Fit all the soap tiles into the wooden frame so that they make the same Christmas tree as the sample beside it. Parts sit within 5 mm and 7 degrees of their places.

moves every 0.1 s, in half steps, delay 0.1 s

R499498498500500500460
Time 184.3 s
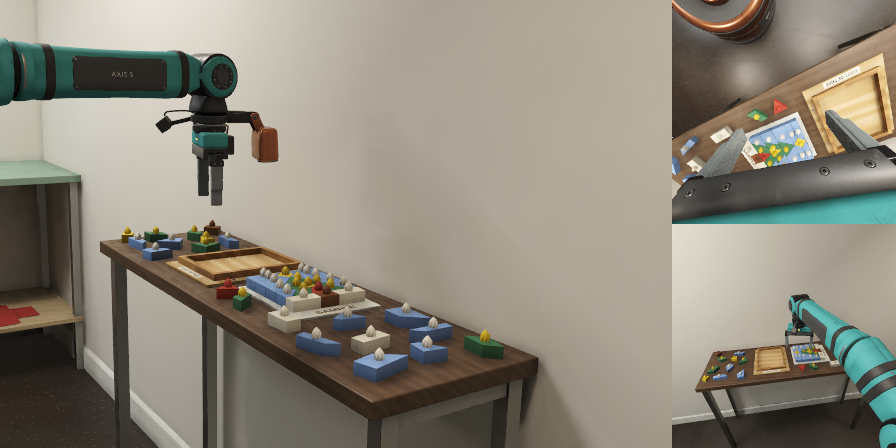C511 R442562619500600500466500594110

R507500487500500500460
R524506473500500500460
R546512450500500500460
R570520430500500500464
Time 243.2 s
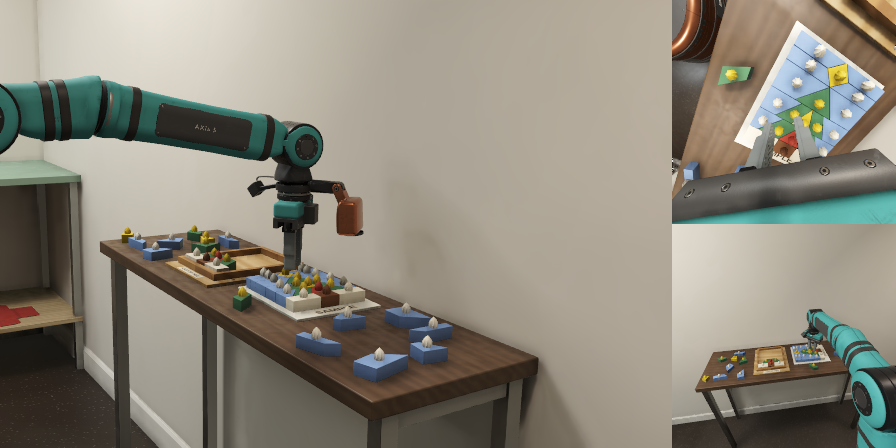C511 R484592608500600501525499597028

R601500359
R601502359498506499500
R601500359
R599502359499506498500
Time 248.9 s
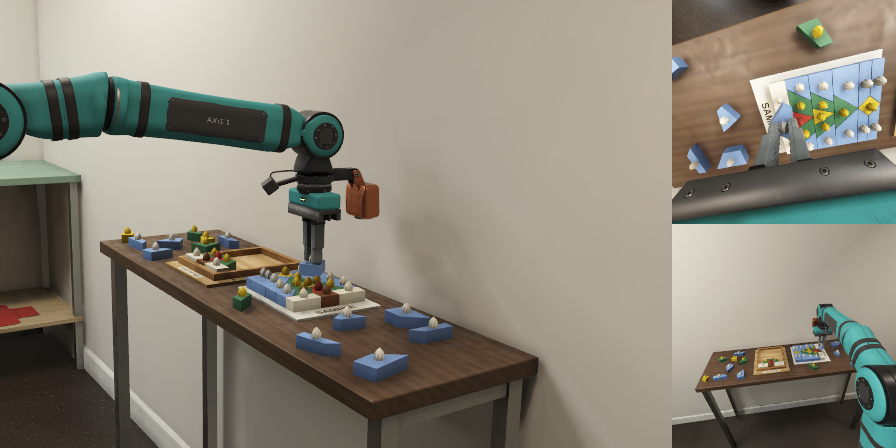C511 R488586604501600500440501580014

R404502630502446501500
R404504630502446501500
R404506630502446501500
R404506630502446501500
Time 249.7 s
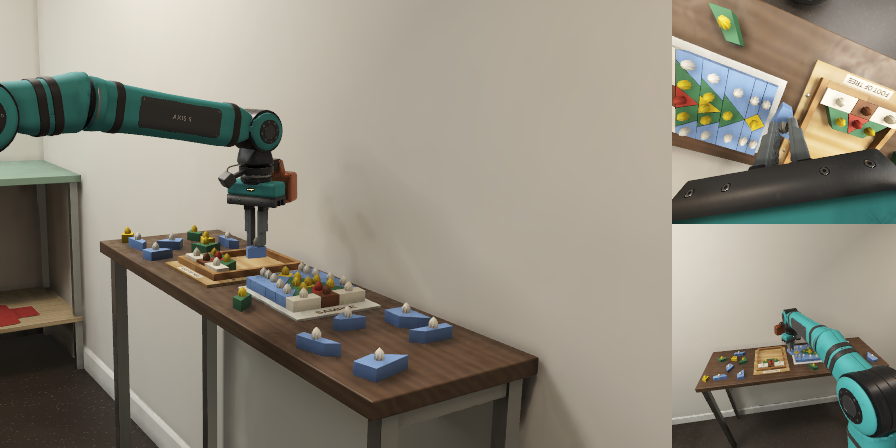C511 R459588644501600500406501534014

R442504578501466502500
R462500548
hold
R492498508502496501500
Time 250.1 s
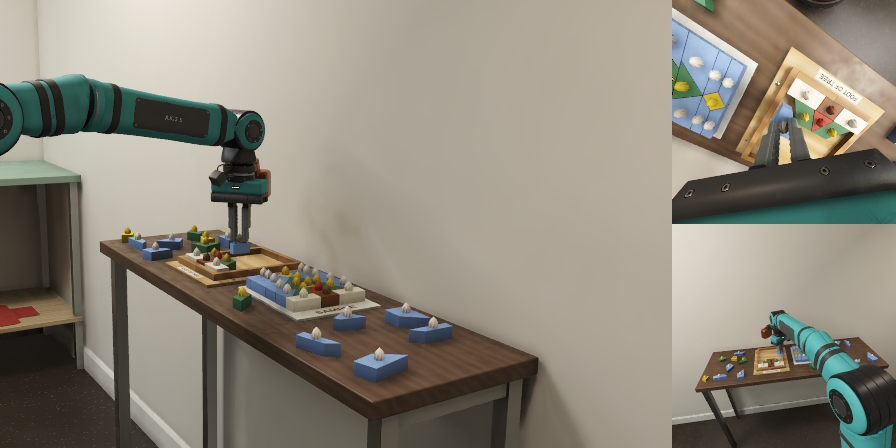C511 R452589654500600500402500520014

hold
R498498499
hold
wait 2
R499496496
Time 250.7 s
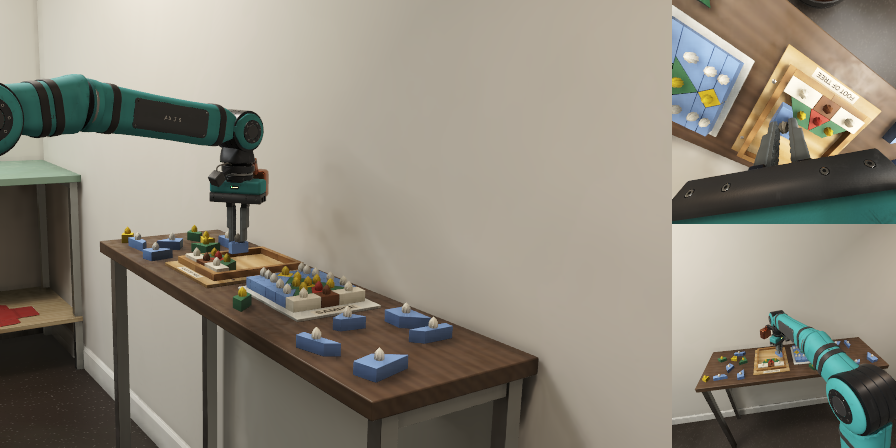C511 R451589655500600501402500520014

R500496494
hold
hold
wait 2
R501516498498500499500
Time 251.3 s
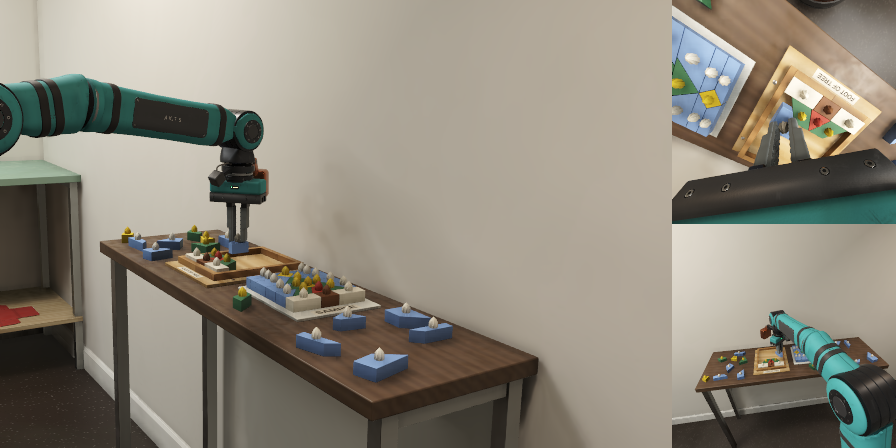C511 R451589654500600501402500520014

R501534498498498499500
R501548498
R499550498
R497546495
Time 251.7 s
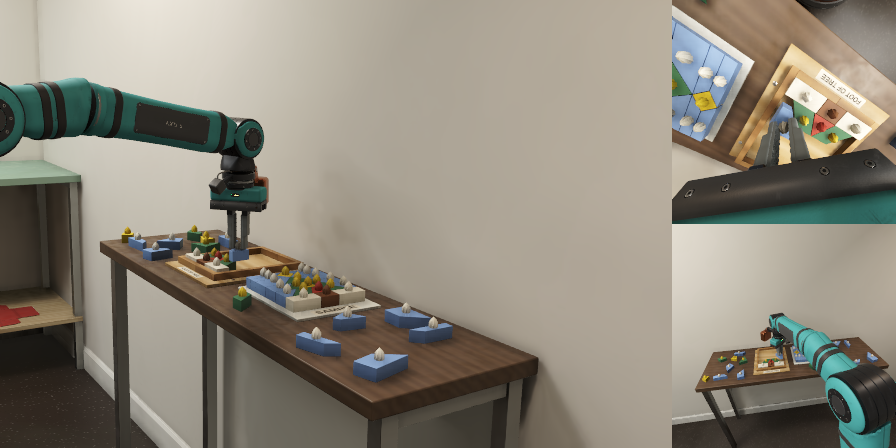C511 R452596654500600500402500519014

R497538495
R496526493
R492514490
R490506489
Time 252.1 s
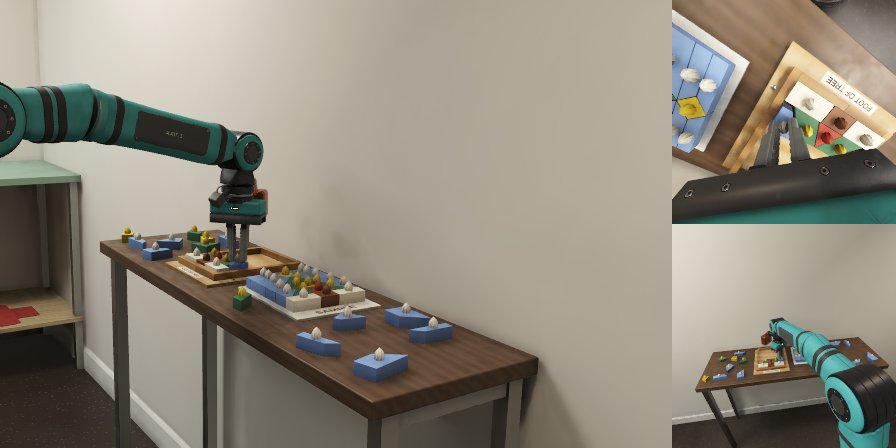C511 R451601654500600500402500519014

R490500489
hold
hold
hold
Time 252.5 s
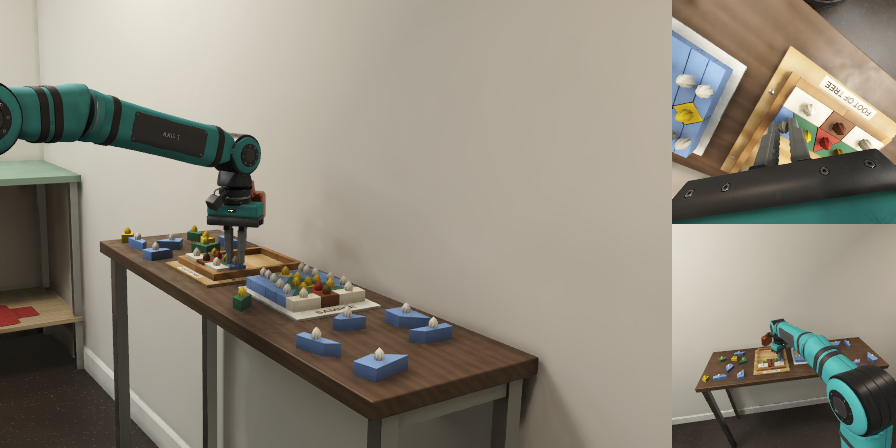C511 R450601653500600500402500519014

R499496496500500500510
R499496496500500500507
hold
hold
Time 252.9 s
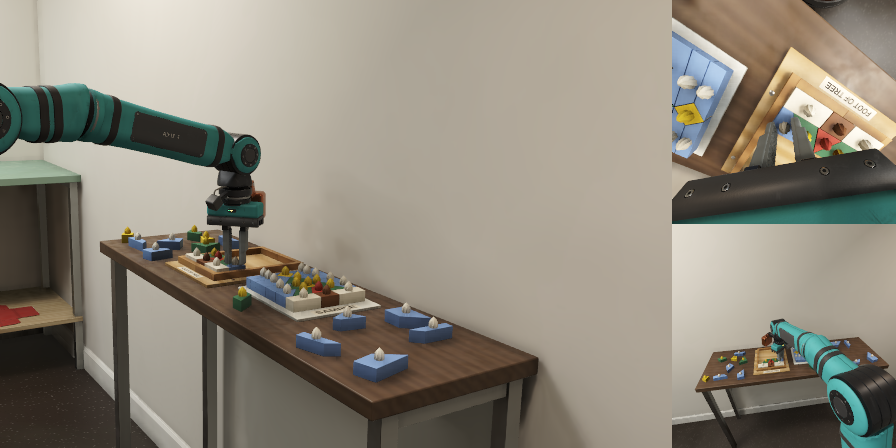C511 R450601653500600500402500519021

R499494498
R499478498
R501462496
R513456481500502500500
R527460460500504500507
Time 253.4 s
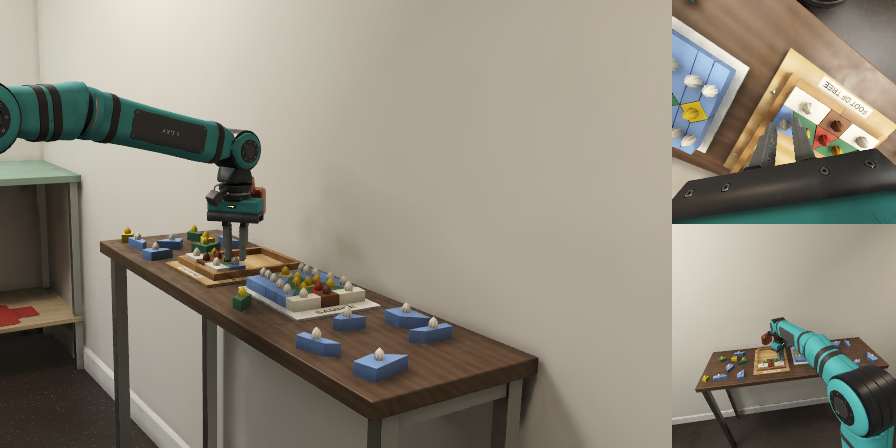C511 R451597652500600500402500519021

R548470430500508500500
R567476404500512500500
R580482385500514500500
R590486373500516500500
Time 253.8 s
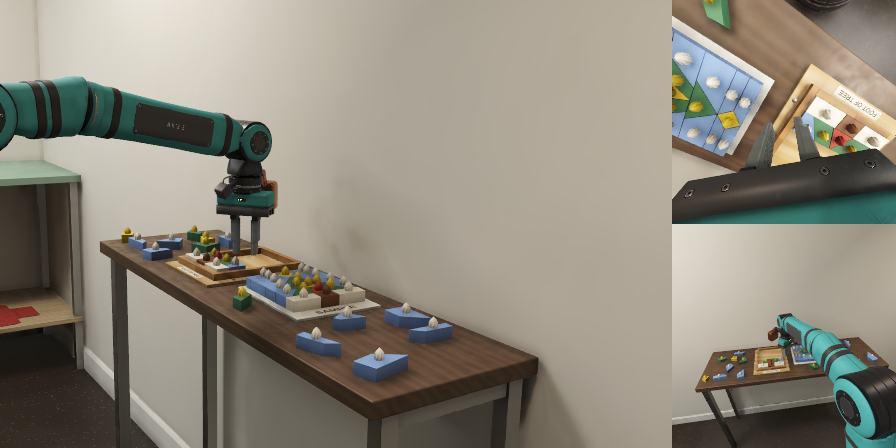C511 R460594640500600500403500524028

R593488367498516499500
R594488364498516499500
R594492364498516499500
R593494361500516500500
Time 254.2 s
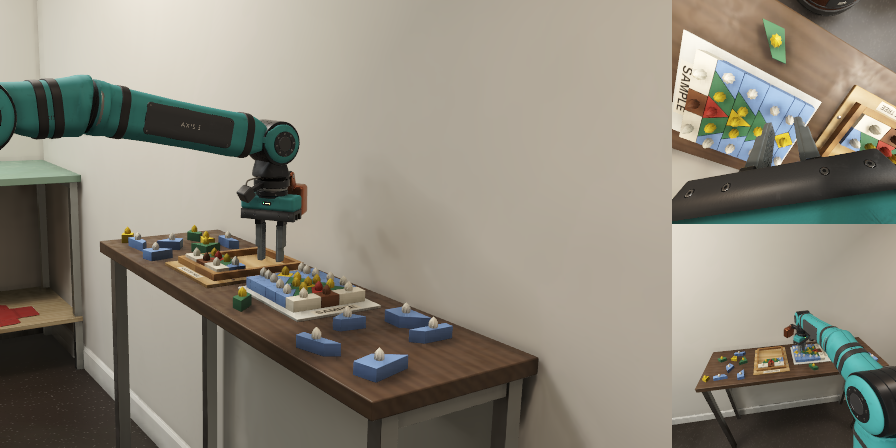C511 R475592620500600500405500533028

R595498362501516498500
R595500362501516498500
R594504364499514498500
R594506364498514499500
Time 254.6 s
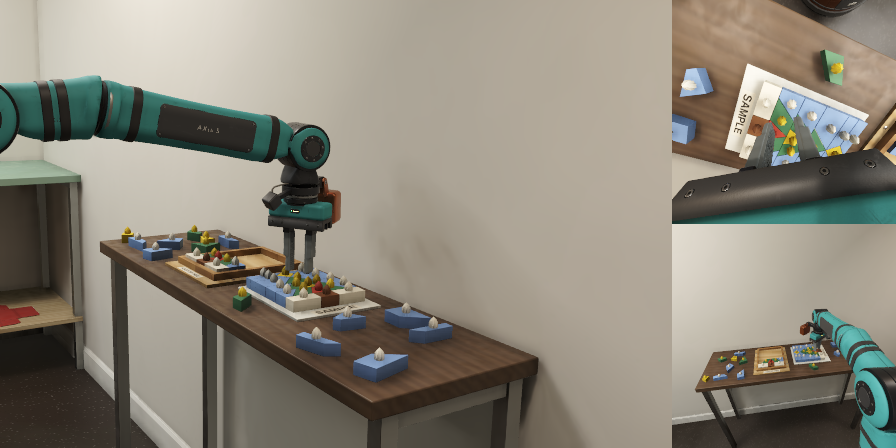C511 R489592599500600501409500540028

R591508367498514499500
R587510374498514499500
R572508393498512499500
R557506416498510499500
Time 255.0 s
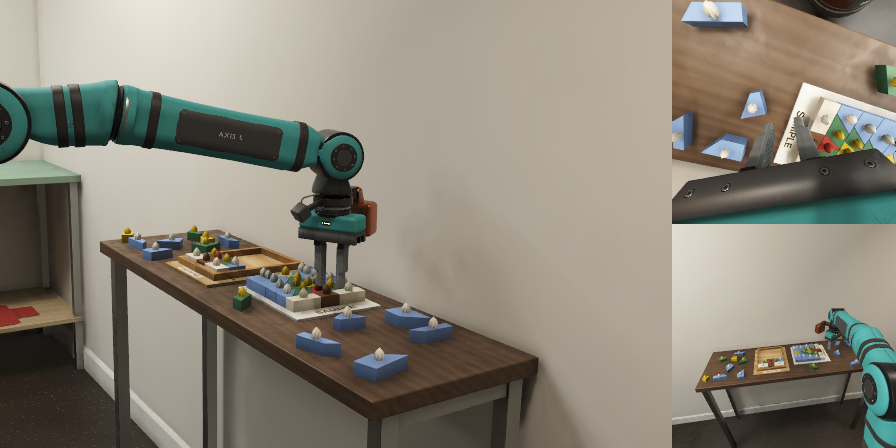C511 R503594580500600500412500547028

R535504447
R518502472
hold
hold
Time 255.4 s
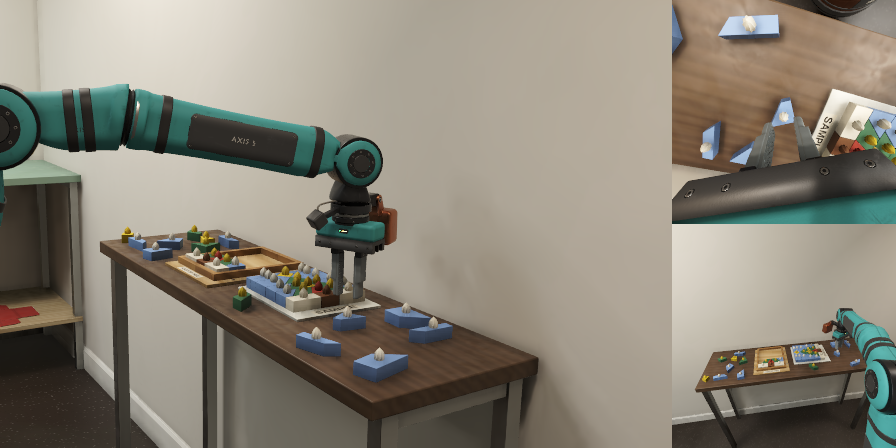C511 R508595573499600500413500549028

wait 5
R498498501
hold
hold
R498520501502502499500
R497540503
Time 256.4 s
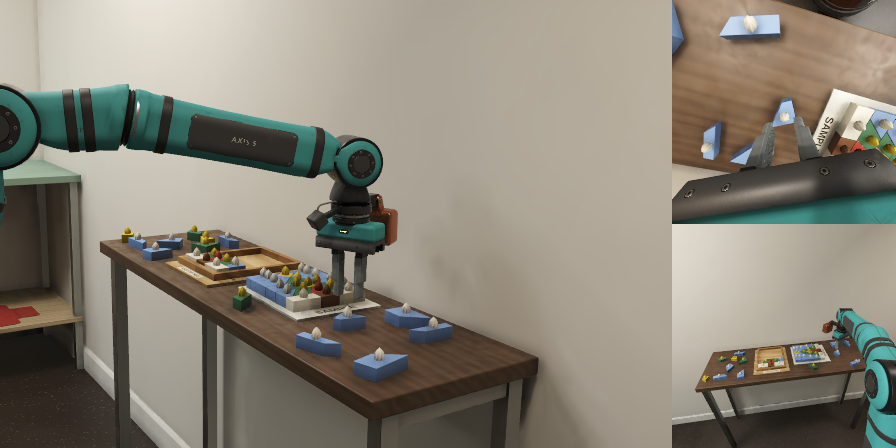C511 R508595573500600500413500549028

R497548503
R498542501
R498526499
R498514499
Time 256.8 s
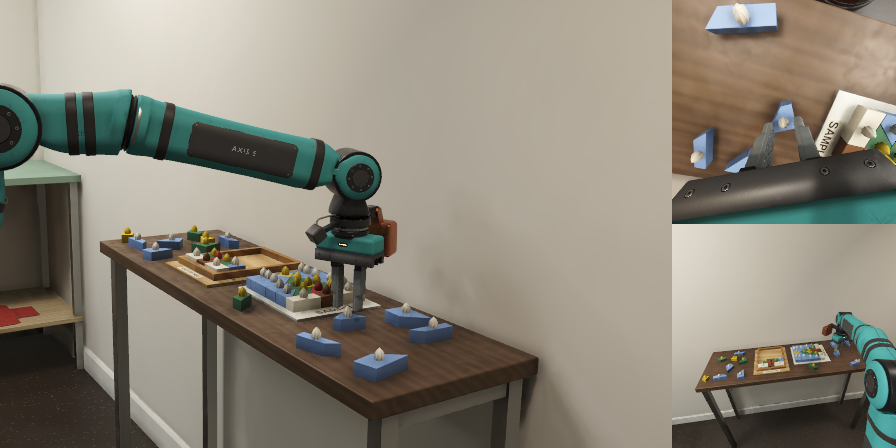C511 R508602574500600500414500550028

R498506499
R498502499500500500479
hold
R498498499
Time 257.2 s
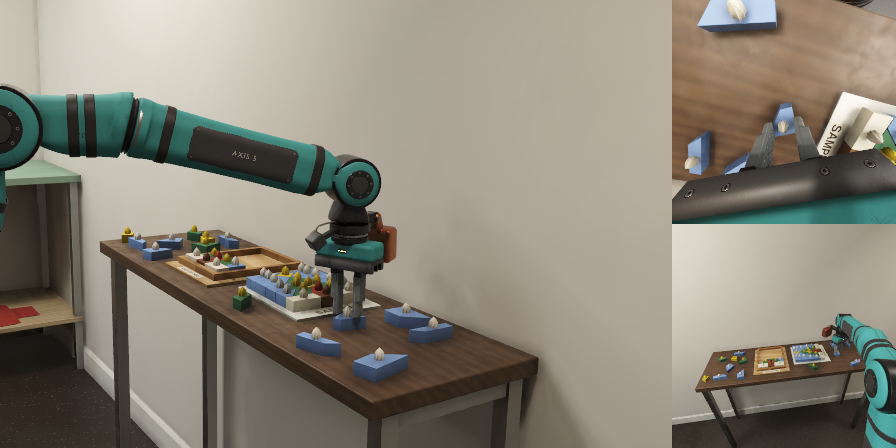C511 R508604574500600501414500550014

hold
R498494499
R498480499
R495460503
R485438519500502500500
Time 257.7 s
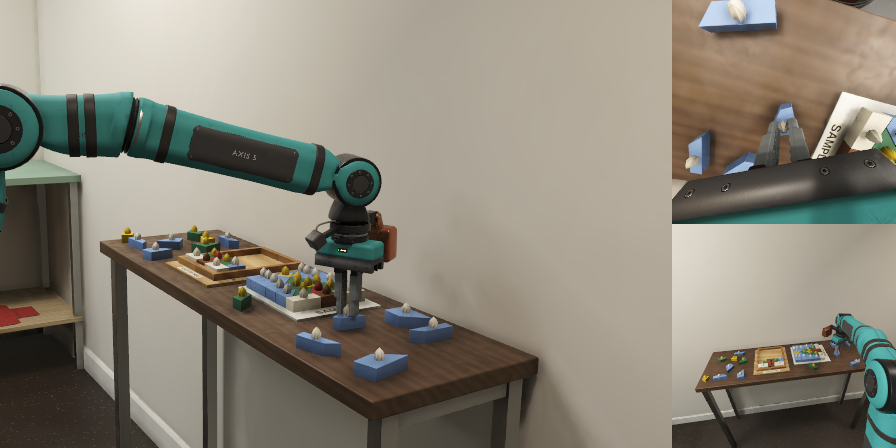C511 R508602574500600500414500550014

R470424542500504500500
R449424574500508500500
R430434599500512500500
R414452620500516500500
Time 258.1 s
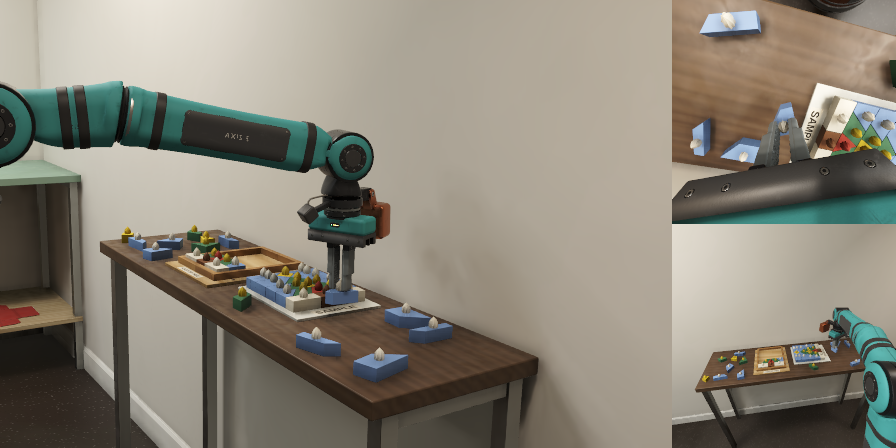C511 R502591582500600500415500553014

R407468633500518500500
R403480638500518500500
R401486639502518501500
R401492639502518501500
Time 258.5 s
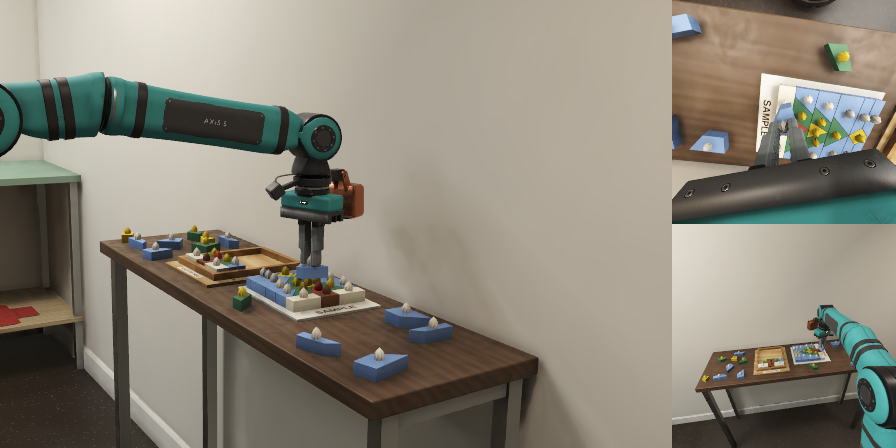C511 R487587603500600500421501561014

R401494639502518501500
R401494641502518501500
R401496641502518501500
R401498641502518501500
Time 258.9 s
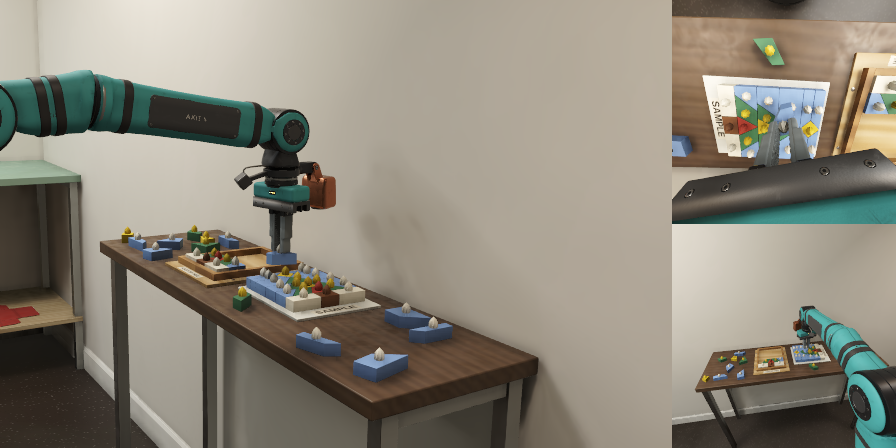C511 R472586625500600500427500568014

R401500641502518501500
R401502639502518501500
R401504639502518501500
R401504639502518501500
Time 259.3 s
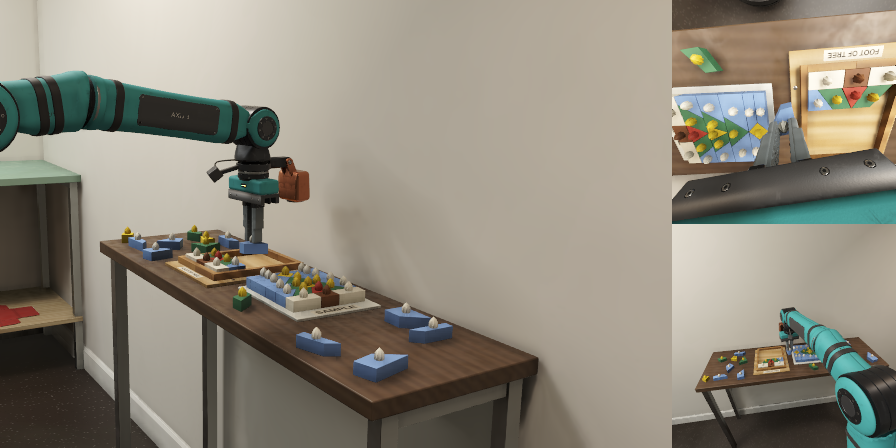C511 R457587647501600500434500575014

R401506639502518501500
R404506636502516501500
R408508629500516500500
R424506608500514500500
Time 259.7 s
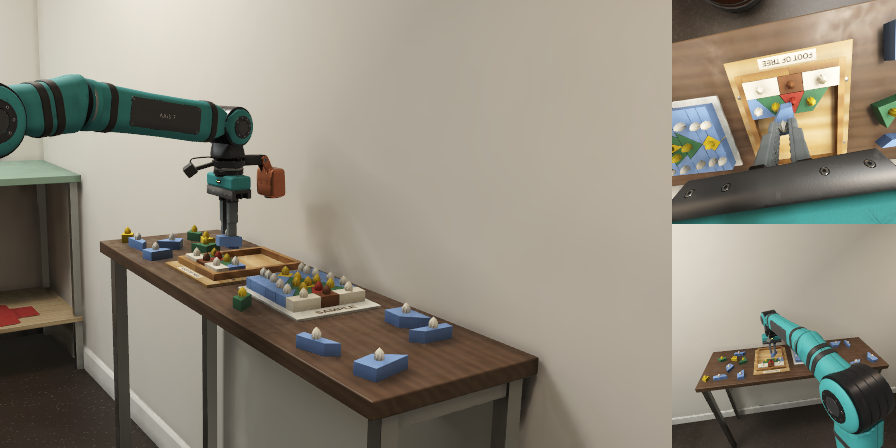C511 R442588669501600500441500581014

R438504585502512501500
R461502552
hold
hold
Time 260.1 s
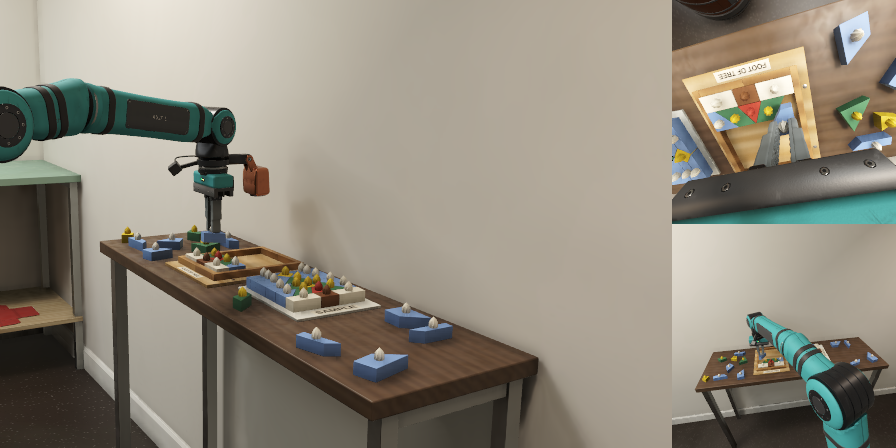C511 R434589679501600500445500584014

hold
hold
R498496499
R498500499
R498516499498500501500
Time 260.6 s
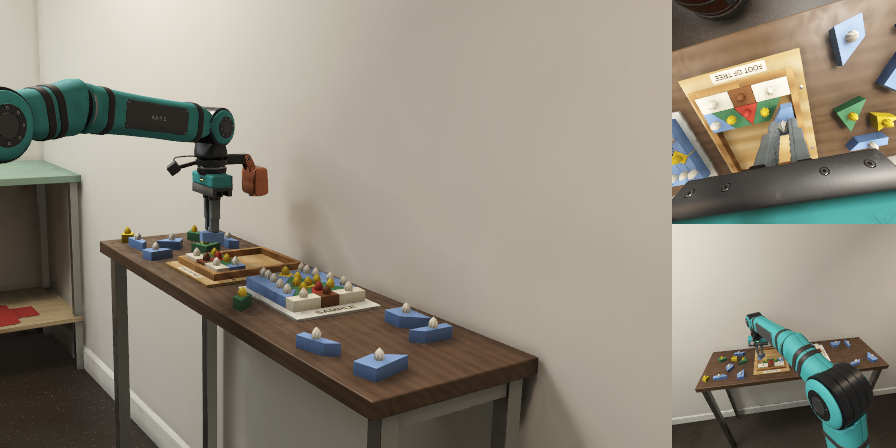C511 R434589680500600501446500584014

R499534498
R501546498
R501550498
R499544498
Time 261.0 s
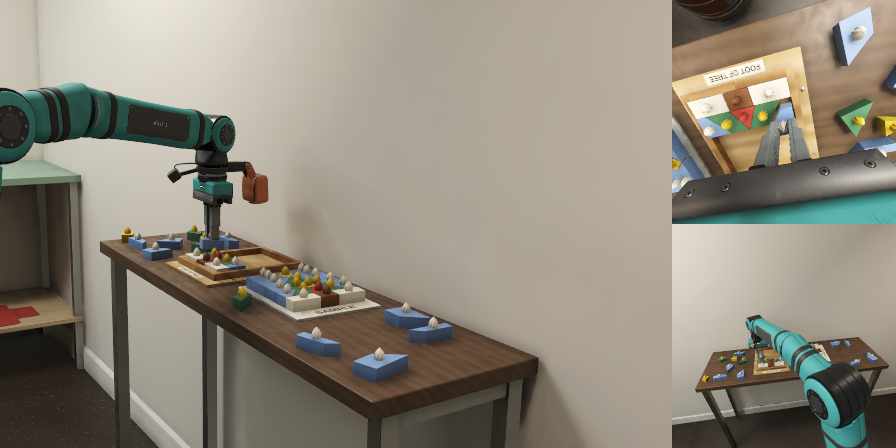C511 R434596680500600500446500584014

R497538497
R493526496
R491514496
R490504497
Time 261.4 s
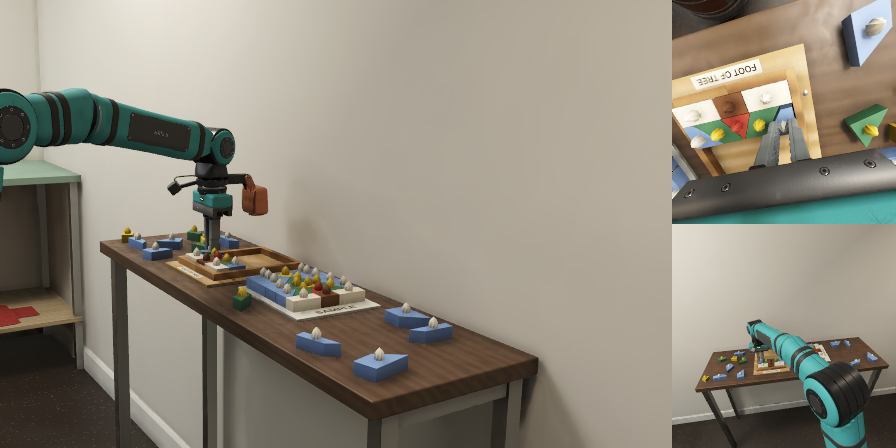C511 R434601680500600500446500584014

R490500497
hold
hold
hold
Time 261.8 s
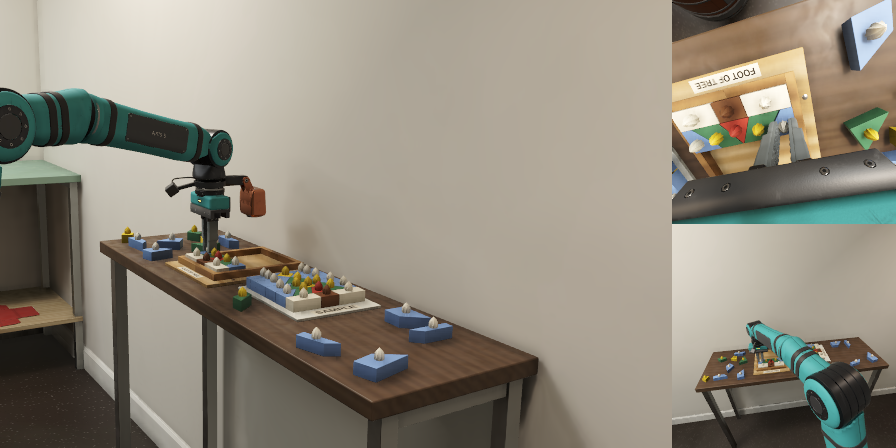C511 R433601680500600500446500584014

R499496498500500500510
R499496498500500500507
hold
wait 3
R499494498
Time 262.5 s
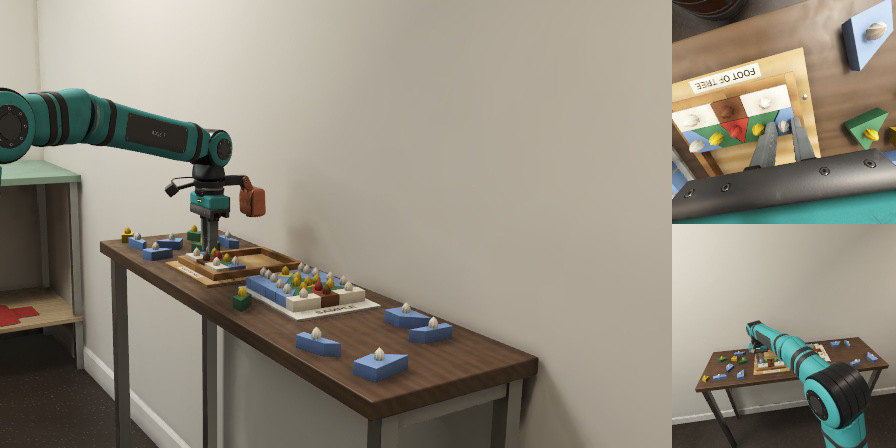C511 R432601680500600500446501584021

R499478498
R503458497
R515452483502500499500
R533456463503500497507
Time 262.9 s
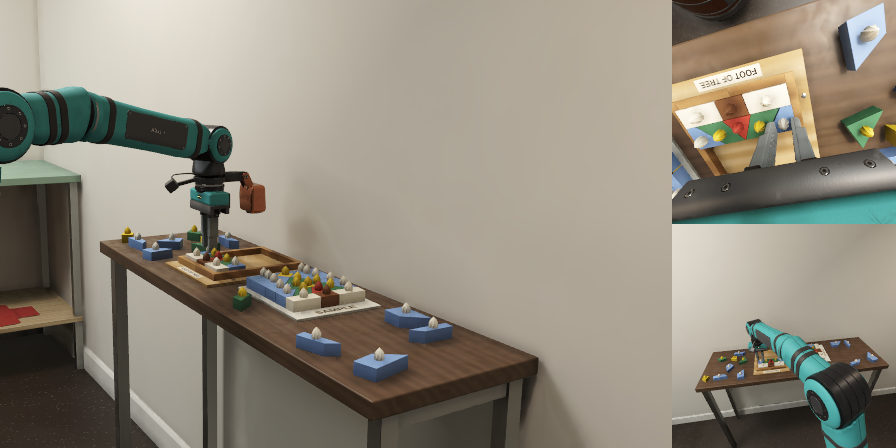C511 R433597679500600500446500584021

R557468434503500495500
R577478411506498493500
R595484393506498491500
R603486385507498489500
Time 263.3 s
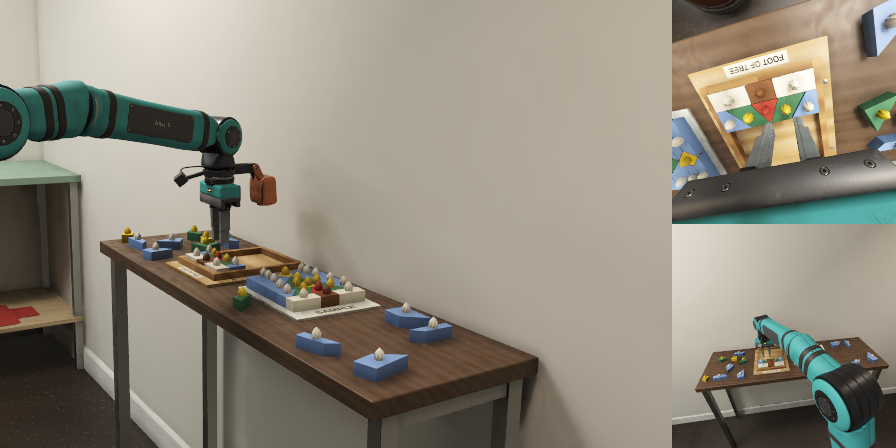C511 R444593668503600502445500584028

R608488380507500489500
R609488376507500489500
R612492374507500489500
R612490374506498487500
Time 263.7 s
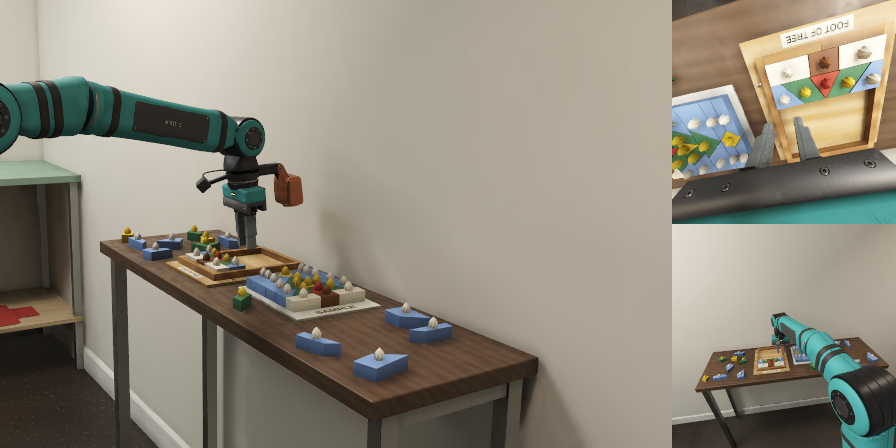C511 R461592650508599507445499584028

R610492374506498487500
R609494376506498487500
R609494376507498487500
R611494376507500487500
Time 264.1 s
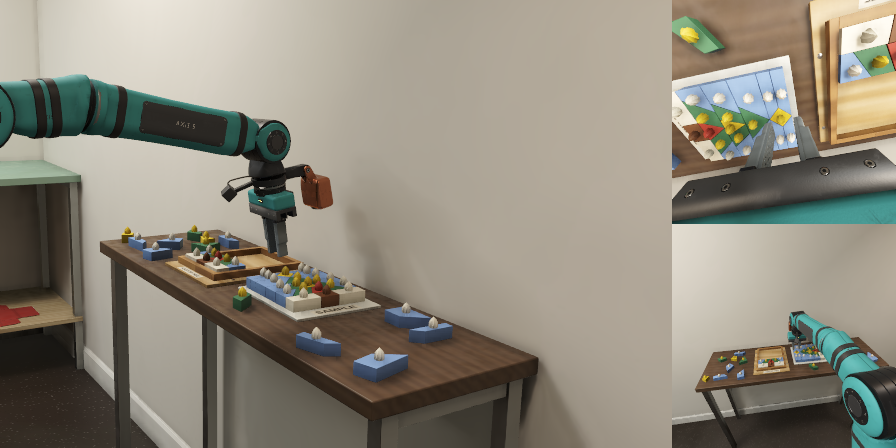C511 R478592631514598510444499583028

R612496374507500489500
R610496374507500489500
R609498376507498489500
R609500376506498487500
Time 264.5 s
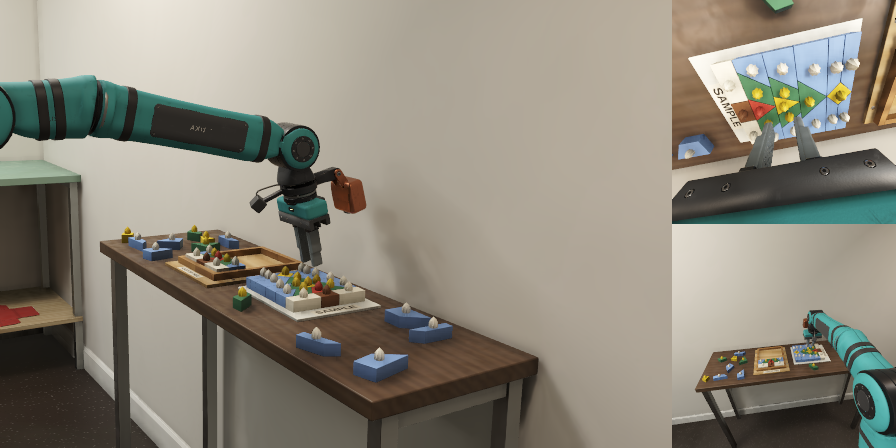C511 R496591612519597514444499583028

R611502376506498487500
R611502376506500487500
R611504376507500489500
R609504376507500489500
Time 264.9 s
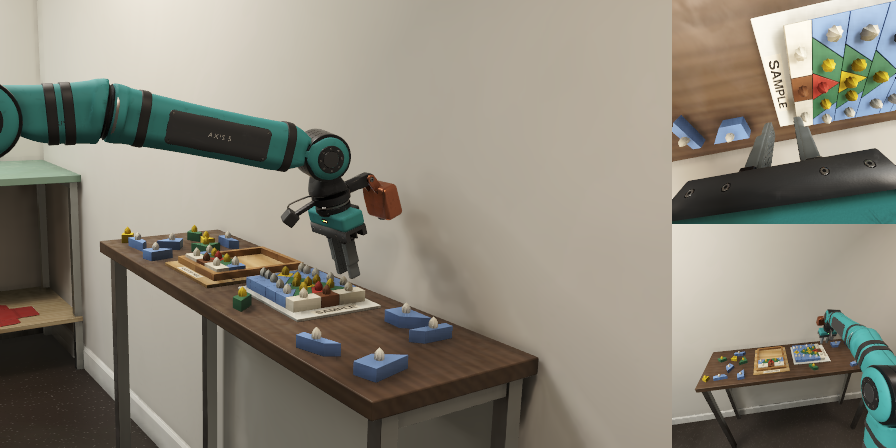C511 R513592594525595518443499582028

R609504376507500489500
R609506376507498487500
R610506382507498487500
R604506389505500489500
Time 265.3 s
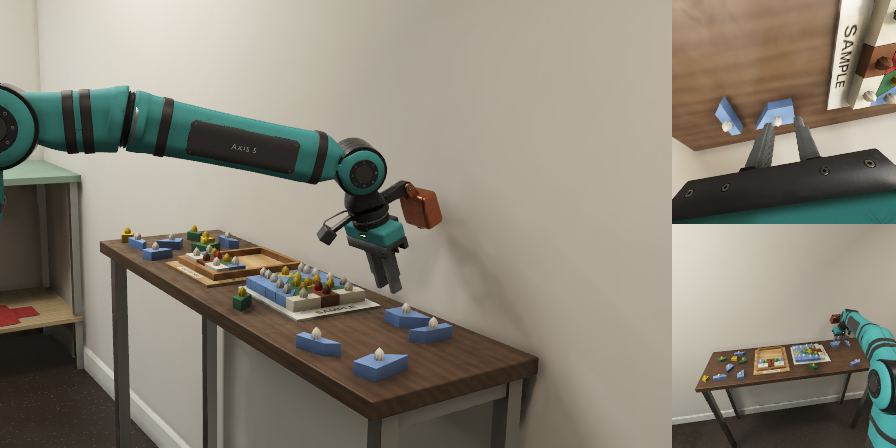C511 R531593575530593523442499582028

R591504408504500491500
R571502428504500493500
R545500454
hold
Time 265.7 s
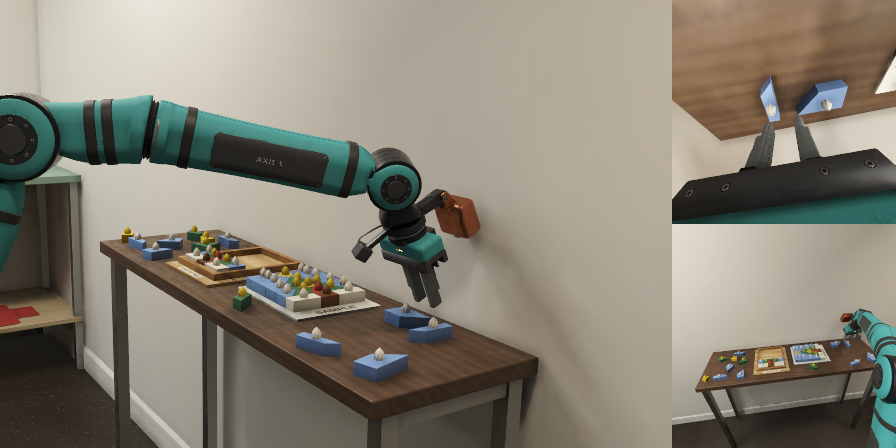C511 R544594562533591525442499582028

hold
hold
hold
hold
R498520501499500498500
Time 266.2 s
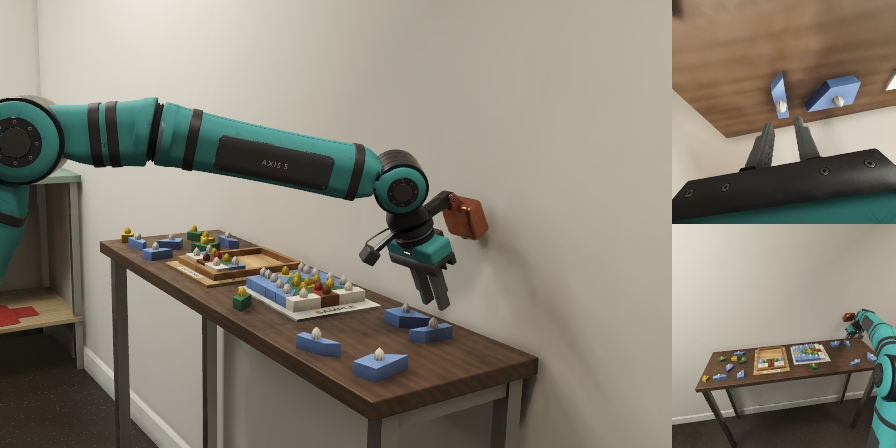C511 R545594561534591525442499582028

R498542501
R498550501
R498542501
R498526501
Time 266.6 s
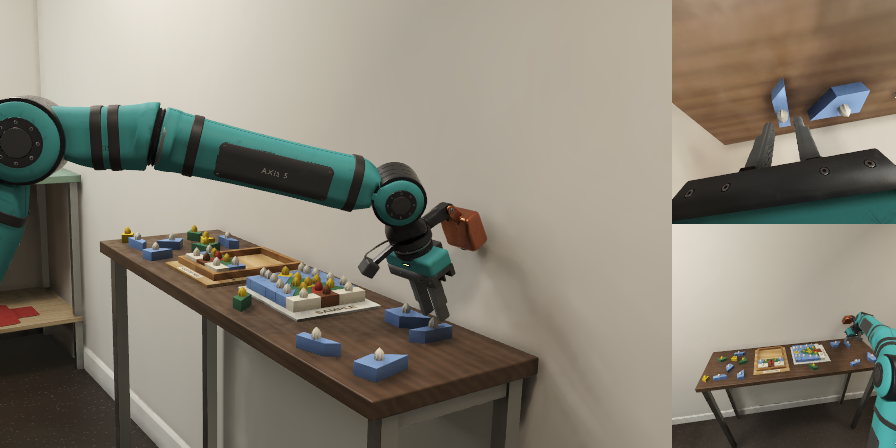C511 R545601561534591525442500581028

R498512501
R496506499
R498502499500500500479
hold
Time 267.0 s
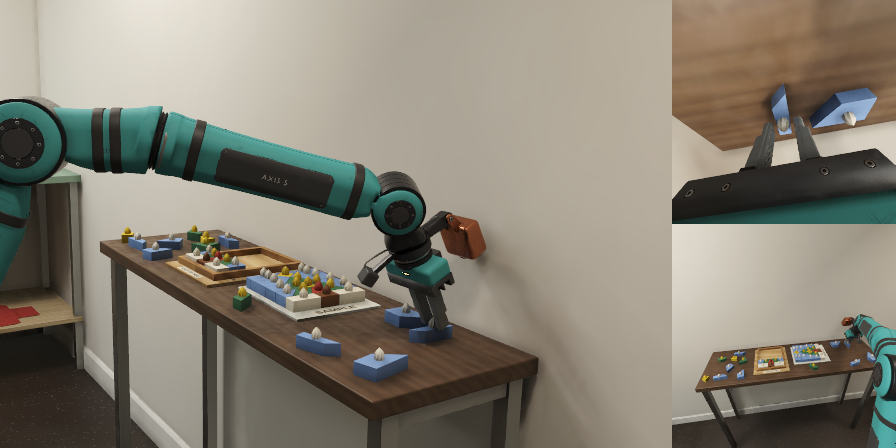C511 R545603561535591525442500582027

hold
hold
R498494501
R498478501
R495460503500502500500
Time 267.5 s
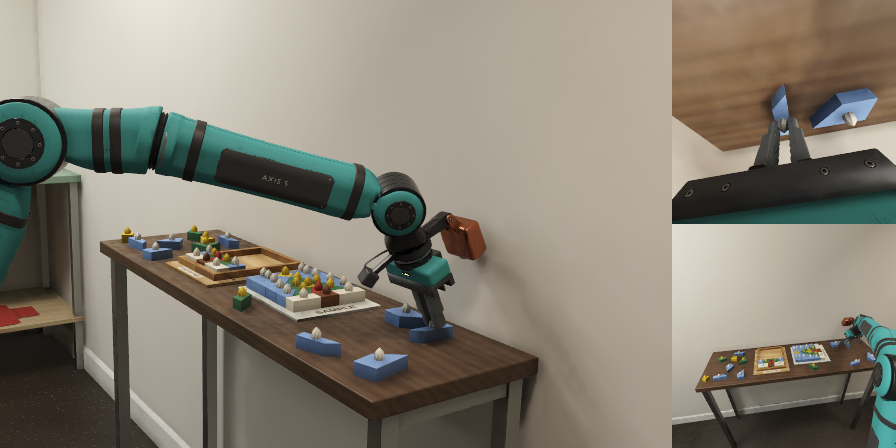C511 R545603561535591525442500582014

R481436516500508500500
R466424534500516500500
R442424563499526498500
R421434587499536498500
